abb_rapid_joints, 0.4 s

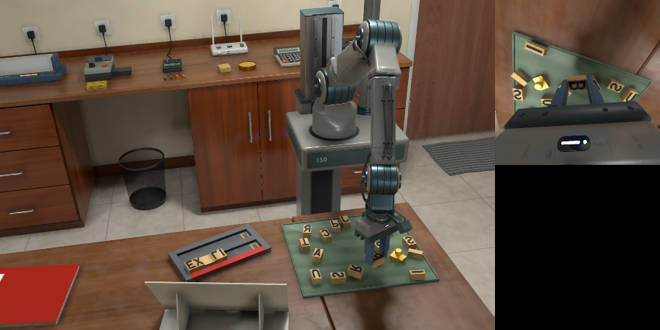R joints -6 48 -12 95 15 38 -39, 611 -30 68, 1 0 -100, 42 -91 0, 35. Torso joints 526. Base. Camera 1616 -418 928, -87 7 -49, 11 99 -5
MoveAbsJ [-5.6,48.3,-12.3,94.6,14.8,38.4,-39.2], vmax, fine, tool0;
g_MoveTo 34.9;
Set_torso [525.6];
Set_base [0.0,0.0,0.0];

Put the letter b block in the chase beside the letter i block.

MoveAbsJ [0.7,45.6,-18.9,99.5,21.6,38.7,-31.1], vmax, fine, tool0;
g_MoveTo 26.9;
Set_base [0.1,0.0,0.0];
